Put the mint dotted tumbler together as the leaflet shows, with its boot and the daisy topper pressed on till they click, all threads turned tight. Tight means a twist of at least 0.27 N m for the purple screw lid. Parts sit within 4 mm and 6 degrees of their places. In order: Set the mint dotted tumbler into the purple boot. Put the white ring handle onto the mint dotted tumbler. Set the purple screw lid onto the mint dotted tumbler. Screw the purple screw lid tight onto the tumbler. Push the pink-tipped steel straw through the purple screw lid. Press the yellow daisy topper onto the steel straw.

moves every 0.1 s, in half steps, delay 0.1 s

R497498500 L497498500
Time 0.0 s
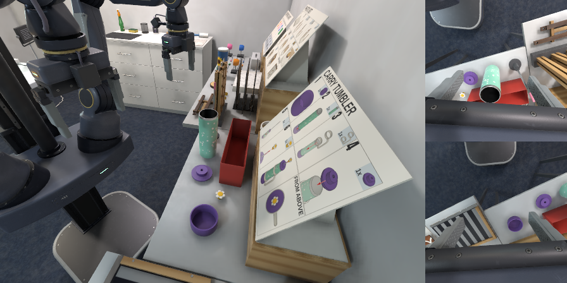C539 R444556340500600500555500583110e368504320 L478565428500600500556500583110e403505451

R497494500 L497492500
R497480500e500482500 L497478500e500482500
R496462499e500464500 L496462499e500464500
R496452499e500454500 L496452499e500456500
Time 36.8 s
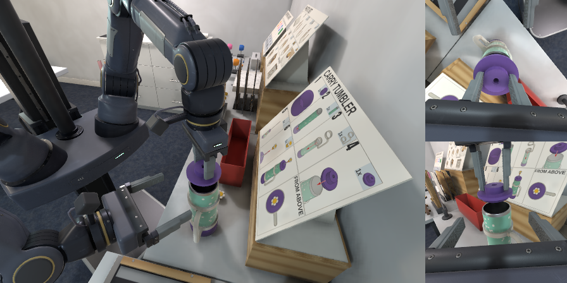C539 R486588318579514560561500421110e391518291 L500581329500600500455500589042e457505392

R541530535 L500526503
R548530540e552532506 L500522503
R546524539 L499516502
R541516535500500500500 L499512502
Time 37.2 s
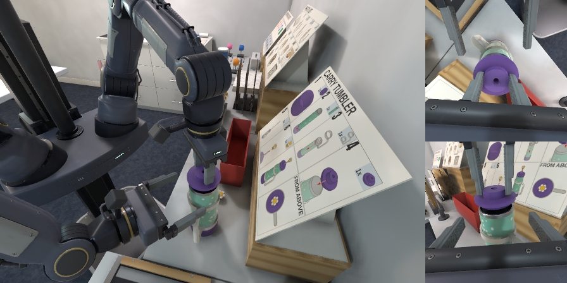C539 R494594324578514560561500421110e399524291 L501586329500600500455500589042e458505392

R536508532 L496510502
R529502524 L498508503
R517498515 L499504502
hold
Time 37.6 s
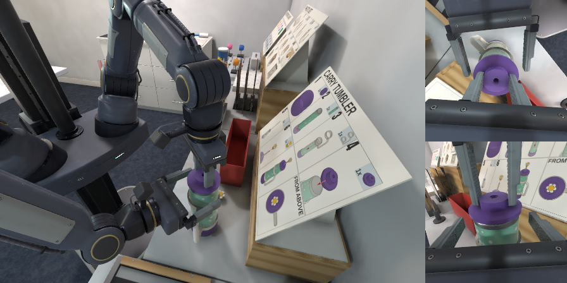C539 R502597330578514561561500421110e406528293 L500588329500600500455500589042e458506391

hold
R497500500500500500460
R499500502500500500460
R499498502500500500460
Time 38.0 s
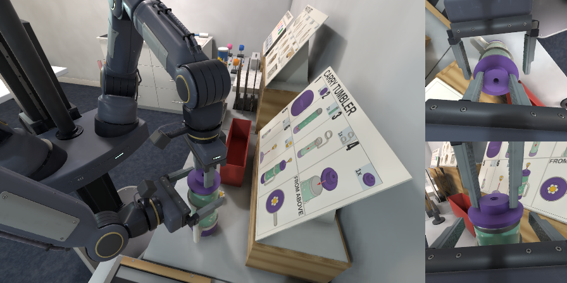C539 R502597331578514561561500421110e406528293 L500588329500600500455500589042e458506391

hold
R499498502500500500460
R499500502500500500460
R498500503500498500460
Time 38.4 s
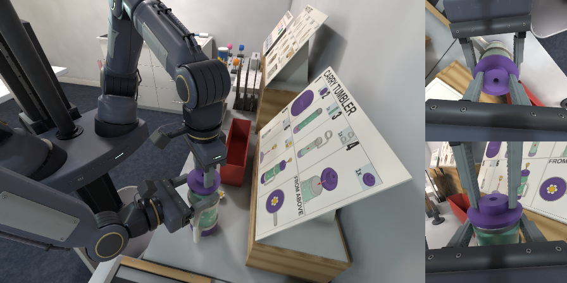C539 R503597331579514560561500421073e406528293 L500588329500600500455500589042e458506391

R498500503500498500490
R498500503500500500490
R498500503500500500490
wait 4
L499502502500522500500
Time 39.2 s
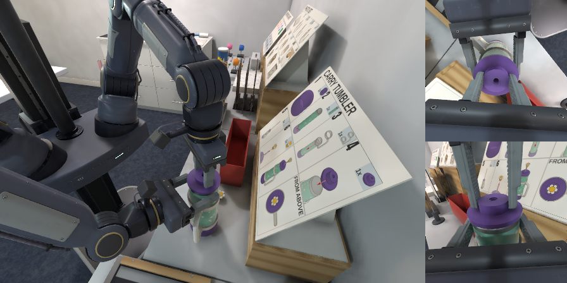C539 R502597331578514560561500421073e407528293 L500588329500600500455500589042e458506391

L499504502500548500500
L499504502500576500500
L499502502500596500500
L499502502500608500500
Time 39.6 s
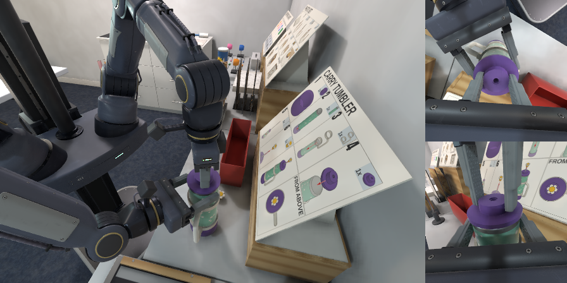C539 R502597331579514560561500421073e406528293 L500588329500600500493500600042e460506392

L499502502499610502500
L499502502499608502500
L499502502500608500500
L500500500500608500500
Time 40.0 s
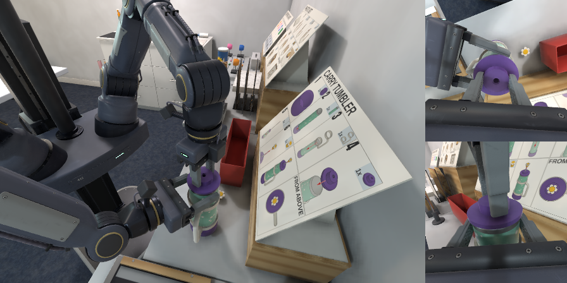C539 R502597331579514560561500421073e406528293 L500588329500600500567500575042e465507396

L500500500500610500500
L499500502500608500500
L497500500500610500500
L497500500500608500500
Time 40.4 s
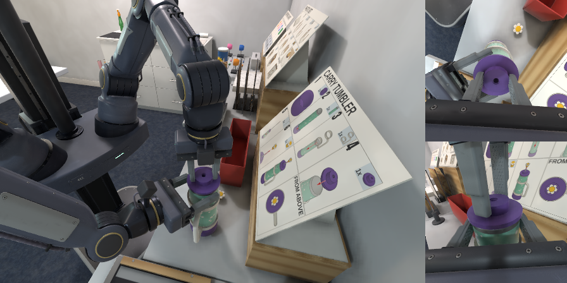C539 R502597331579514560561500421073e406528293 L500588329501600500600499505042e469509398

L497500500500608500500
L497500500500606500500
L497500500500606500500
L497500500500608500500
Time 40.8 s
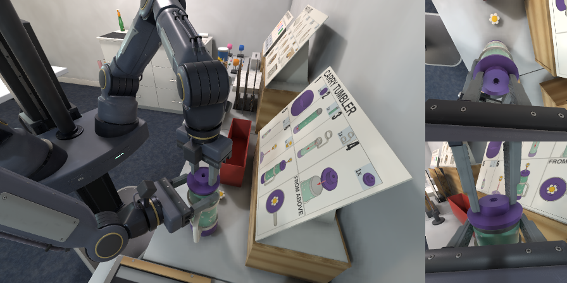C539 R502597331579513560561500421073e406528293 L501589329501600500573499432042e473511401

L497500500500608500500
L497500500500606500500
L497500500500606500500
L497500500500606500500
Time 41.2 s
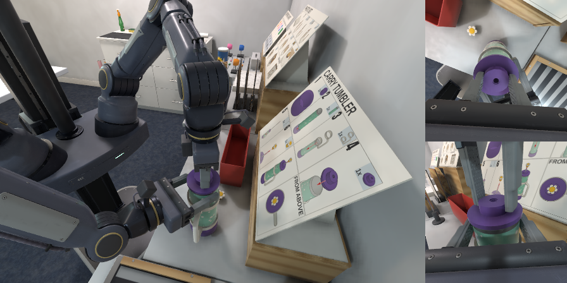C539 R502597331579513560561500421073e406528293 L501589329500600500502500400042e477514403

L497500500500602500500
L496500502500586500500
L496500502500566500516
L497500500500534500500
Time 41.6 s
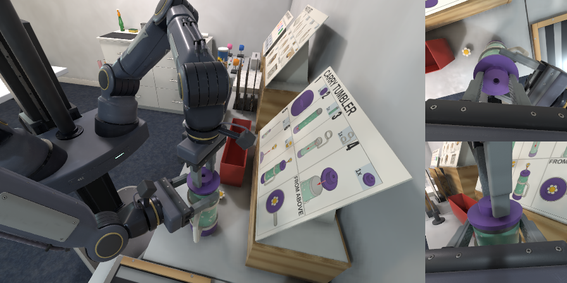C539 R502597331578514560561500421073e406528293 L500589329500600500439500421042e480517404

L499500502502512501500
R499500502
L499498502500496500500
L499498502498476499500
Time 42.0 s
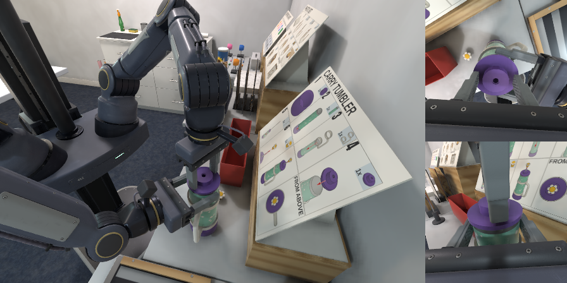C539 R502597331578514561561500421073e406528293 L500589329500600500431500427058e481518404

L498498503500454500500e498500499
L498498503500428500500
L499498502500406500500
L497498500500396500500
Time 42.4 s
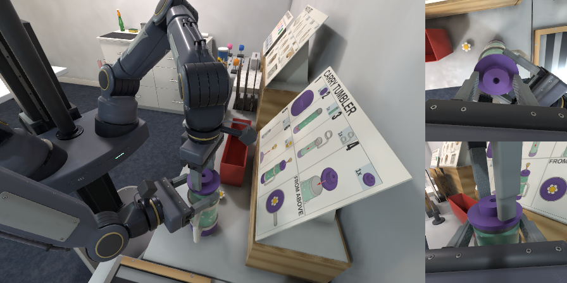C539 R502597331578514561561500421073e406528293 L500589329500600500466500406058e480517404

L498498499500396500500
L499498502500396500500
L499498502500396500500
L499498502500394500500
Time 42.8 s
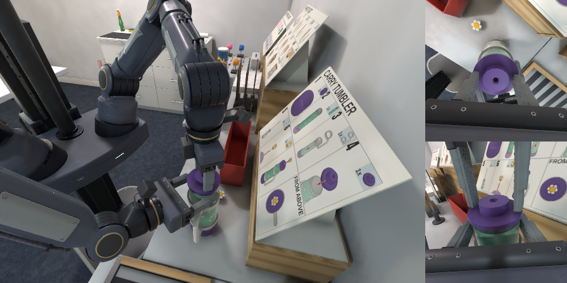C539 R502597331578514561561500421073e406528293 L500589329500600500542500409058e476514402

L499498502500396500500
L499498502500396500500
L499500502500394500500
L499500502500396500500
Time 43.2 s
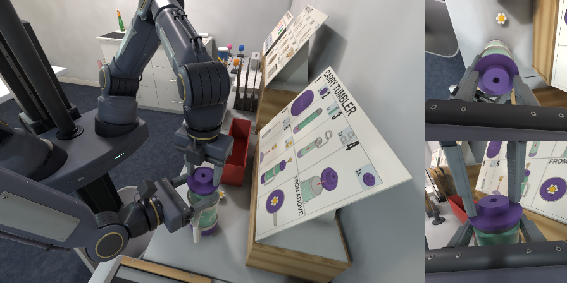C539 R502597331578514561561500421073e406528293 L500589329500600500593500463058e472511400

L499498502500392500500
L499498502500396500500
L499498502500396500500
L499498502500394500500
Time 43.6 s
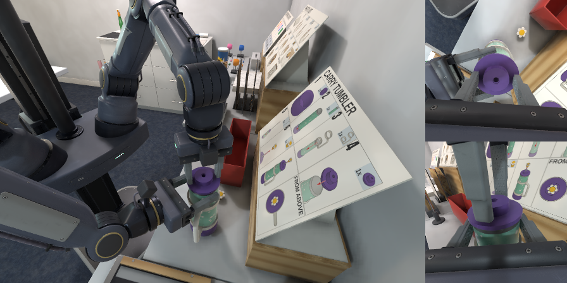C539 R502597331578514561561500421073e406528293 L501589329500600500592500539058e468509398

L499498502500394500500
L499500502500394500500
L499500502500394500500
L499498502500394500500
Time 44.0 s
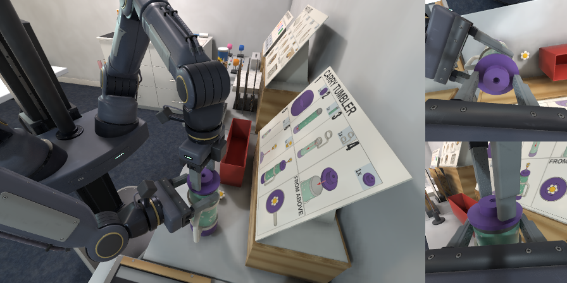C539 R502597331578514561561500421073e406528293 L501589329500600500538500593058e463507395

L499498502500396500500
L499498502500394500500
L499498502500392500500e487500488
L498498503500394500500
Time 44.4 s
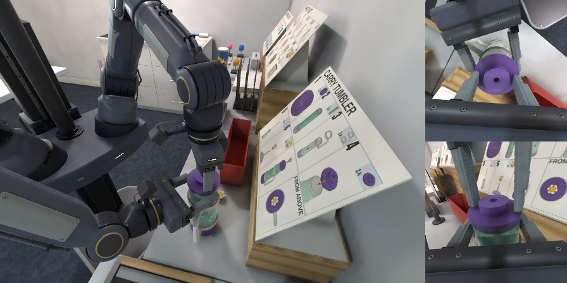C539 R502597331578514561561500421073e406528293 L501589329500600500462500593058e459506391

L498500503500394500500
L499500502500396500500
L499500502500396500500
L499498502500394500500
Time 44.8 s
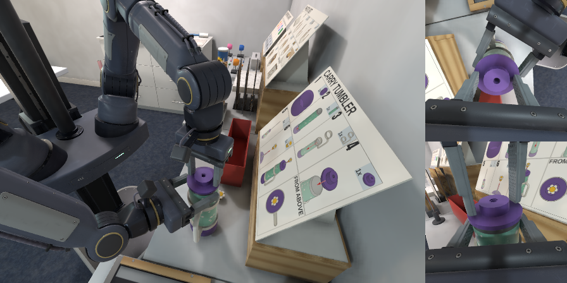C539 R502597331578514561561500421073e406528293 L501589329500600501408500539058e455506388

L499498502500400500500
L499498502500416500500
L499500502500440500500
L499500502498466499500
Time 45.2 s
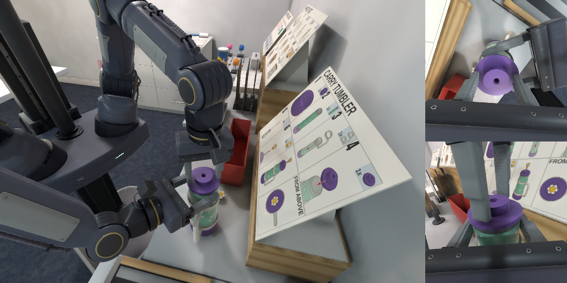C539 R502597331578514561561500421073e406528293 L501589329499600500404499474058e451506385

L499498502
hold
L498498503500500500460
L499498502500500500460
L499498502500500500460
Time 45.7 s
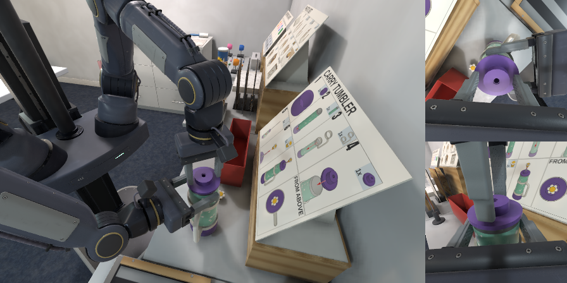C539 R502597331578514561561500421073e406528293 L501589329500600500407500464058e450506384

hold
L498500503500500500460
L500500503501500498490
L500500503501500498490
